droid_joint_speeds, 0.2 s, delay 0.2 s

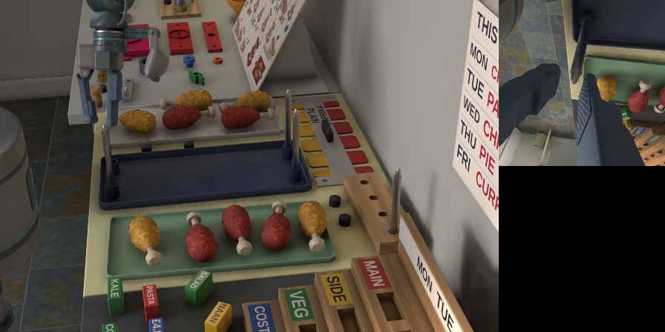R joints 6 13 137 -34 46 141, 330 -131 182, -21 -39 -90, 87 -49 0, 25. Torso joints 266. Camera 77 -1535 912, 31 80 -52, 93 -38 -2

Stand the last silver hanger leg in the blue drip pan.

[0.37, 0.22, -0.49, -0.04, -0.19, -0.47, 0.72, 0.000]
